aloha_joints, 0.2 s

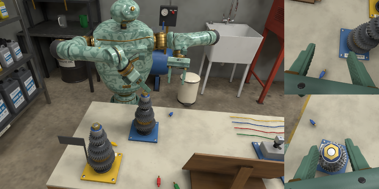R joints 120 20 -96 79 -71 71 -69, 557 44 1066, -1 63 -78, 98 18 13, 48. L joints 126 67 -96 133 101 -79 -109, 498 214 1044, 59 -25 -77, -39 -92 -1, 58. Torso joints 238. Base. Camera 1275 -117 1534, -81 16 -57, 19 98 1
[2.196, 1.164, -1.681, 2.323, 1.760, -1.378, -1.911, 0.53, 2.095, 0.343, -1.679, 1.381, -1.233, 1.241, -1.208, 0.44, 0.238, 0.000, 0.000, 0.000]

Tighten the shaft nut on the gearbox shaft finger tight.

[2.196, 1.164, -1.681, 2.323, 1.761, -1.378, -1.912, 0.53, 2.179, 0.252, -1.731, 1.299, -1.292, 1.386, -1.397, 0.44, 0.238, 0.000, 0.000, 0.000]
